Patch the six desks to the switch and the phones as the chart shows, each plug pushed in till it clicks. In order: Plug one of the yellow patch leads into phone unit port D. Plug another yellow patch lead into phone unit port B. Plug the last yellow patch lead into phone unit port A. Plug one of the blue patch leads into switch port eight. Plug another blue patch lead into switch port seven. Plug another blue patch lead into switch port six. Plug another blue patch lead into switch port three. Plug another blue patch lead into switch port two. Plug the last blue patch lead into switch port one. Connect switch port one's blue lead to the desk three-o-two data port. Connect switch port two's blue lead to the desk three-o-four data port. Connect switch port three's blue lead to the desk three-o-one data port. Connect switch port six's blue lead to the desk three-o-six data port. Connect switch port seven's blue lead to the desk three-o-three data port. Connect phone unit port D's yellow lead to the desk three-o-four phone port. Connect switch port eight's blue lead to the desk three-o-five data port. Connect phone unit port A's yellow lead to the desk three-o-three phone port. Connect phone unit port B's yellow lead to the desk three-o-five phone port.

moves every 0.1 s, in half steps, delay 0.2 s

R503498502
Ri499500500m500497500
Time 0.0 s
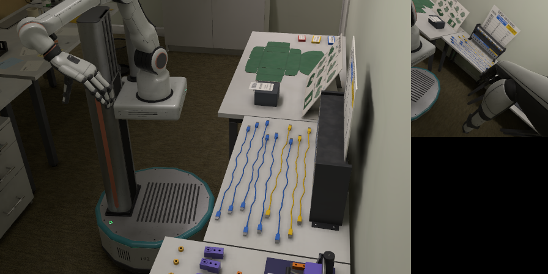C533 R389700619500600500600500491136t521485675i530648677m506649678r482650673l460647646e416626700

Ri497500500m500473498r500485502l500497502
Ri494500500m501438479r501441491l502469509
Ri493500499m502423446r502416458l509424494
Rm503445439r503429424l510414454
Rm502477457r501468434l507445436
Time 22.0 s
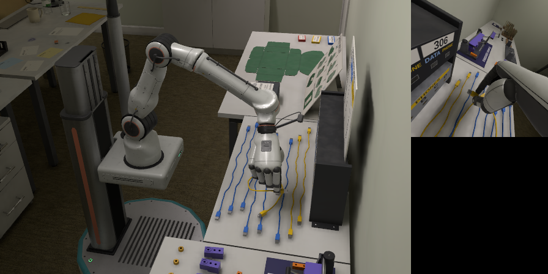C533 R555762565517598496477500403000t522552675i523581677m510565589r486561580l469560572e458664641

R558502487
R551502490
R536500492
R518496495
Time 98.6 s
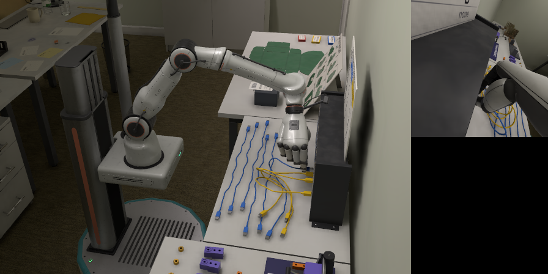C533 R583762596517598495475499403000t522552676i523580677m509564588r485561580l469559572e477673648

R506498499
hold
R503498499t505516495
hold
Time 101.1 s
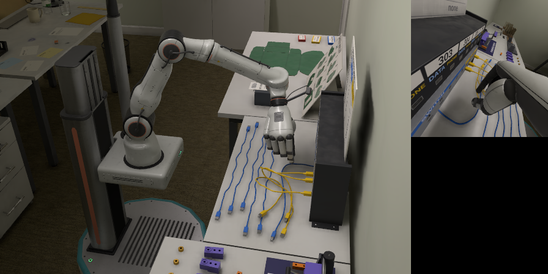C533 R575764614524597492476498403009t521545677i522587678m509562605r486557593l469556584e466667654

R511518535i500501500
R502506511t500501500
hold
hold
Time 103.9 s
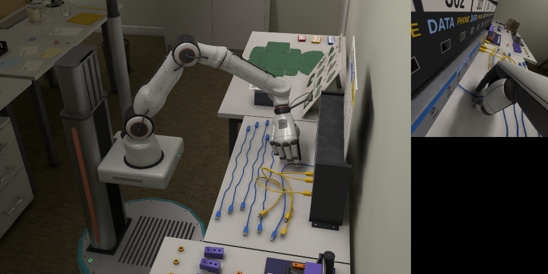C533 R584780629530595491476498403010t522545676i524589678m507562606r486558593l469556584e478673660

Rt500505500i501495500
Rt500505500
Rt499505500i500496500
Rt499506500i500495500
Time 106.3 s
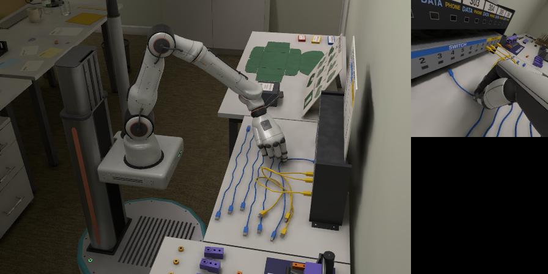C533 R570781635531595504522497402000t522561676i526576678m509563591r485559582l469559574e456662657

R499500509502464501500t501513496m500500499
R500500507500464500500t501513496
R500500507500464500500
R500500507500464500500
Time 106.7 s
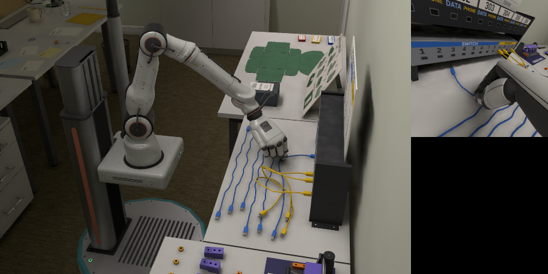C533 R569781638528595512548497412000t522561676i525576678m509564590r486561580l469560572e449660655

R502500508501462498500i501484494
R501502510503464499500
R499502509502466501500
R500502507500472500500
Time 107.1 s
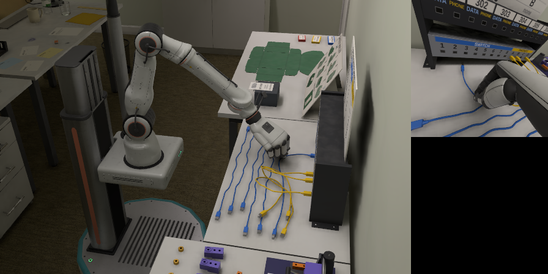C533 R569781640523595519570497429000t521561676i523576678m509564589r486561580l469560572e446659654

R502500504501478498500
R502500501501486498500
R501500498501492498500
R502500501500492500500
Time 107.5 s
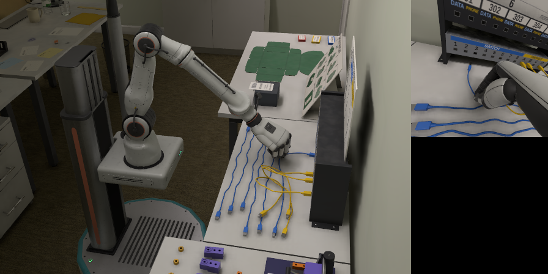C533 R569781642519595523583497444000t521561676i523576678m509564589r486561580l469560572e445659652

R502500501502492501500
hold
hold
hold
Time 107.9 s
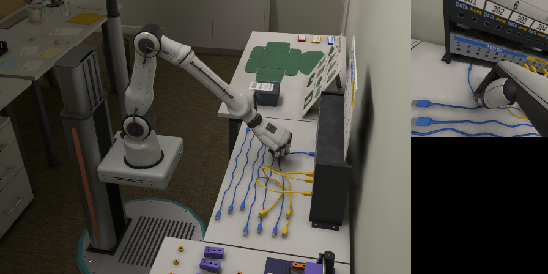C533 R569781642517595524586498448000t521561676i523576678m509564589r486561580l469560572e446659652

R496502500500504500500
R492502497500510500500
R492502495501512498500
R490502494501514498500
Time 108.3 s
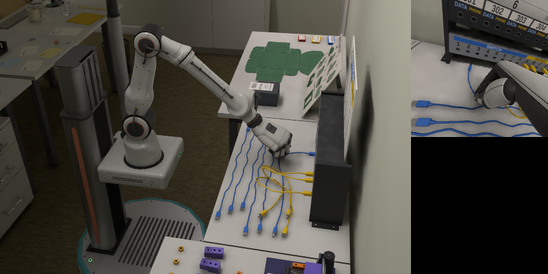C533 R569781642518595524585498447000t521561676i523576678m509564589r486561580l469560572e446659652

R489502491500518500500
R488502490500520500500
R487502487500522500500
R485502486500528500500
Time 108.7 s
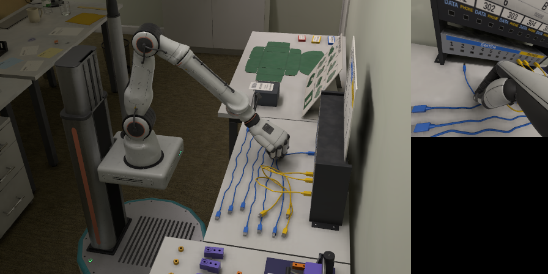C533 R568781640522595523578497437000t521561676i523576678m509564589r486561580l469560572e444659653

R484502485500532500500
R485502486499526502500
R489502491499518502500t502512496i503485495
Rt501504498i501492497m500498504r500499502l501498503
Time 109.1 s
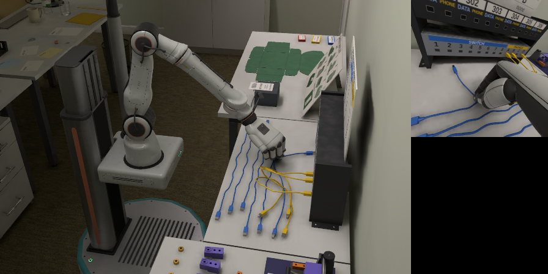C533 R565781637526595518563498423000t521561676i523576678m509564589r486561580l469560572e442659653

Rt500493500i499503499m500499506r500497509l502496506
Rt500488501i499509500m500499514r500498507l501497510
Rt500488501i499509500r500498510l501498508
R498500499t499488502r500499507
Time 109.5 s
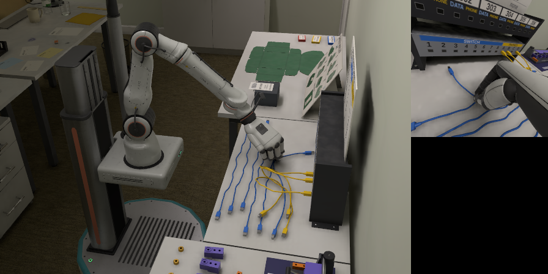C533 R564781637527595517559498419000t522559675i523577678m509562594r486558585l470556577e442659654

Rt499490501m500500503r500498504l501500503
Rt498491501r500500502
hold
Rt498493501
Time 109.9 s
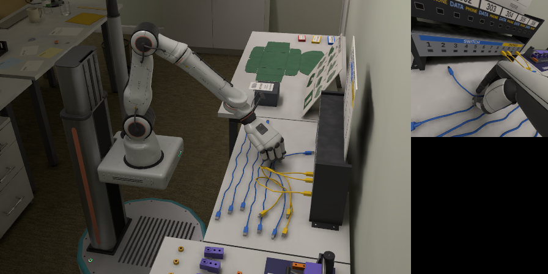C533 R564781636526595517559498419003t522549676i522585678m509562605r486557593l470555584e442659654

hold
Rt498495502
hold
R497498501
R497486501
R500470500t498492501i499505500
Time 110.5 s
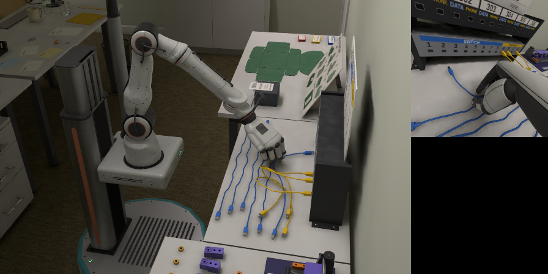C533 R564780636526595517559498419006t522547677i522585678m509562605r486557594l470556585e442659654

R500452500t500491499i499511500
R497440501t501490499i499514500
R494418501t501494499
R492402502500500500500
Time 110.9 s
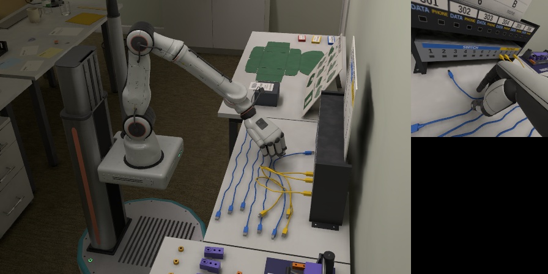C533 R564773636526595516559498419019t520537677i522592678m509562605r486557594l470556585e438658654

R489394502
R489396502
R492394502
R492394502
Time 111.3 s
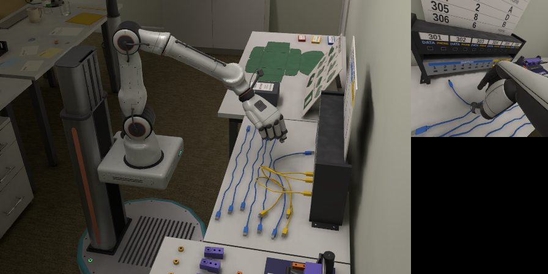C533 R562753637527595516559497419027t521533677i522599678m509562605r486557594l470556585e426657655

R492394502
R492394502
R492396502
R490404501
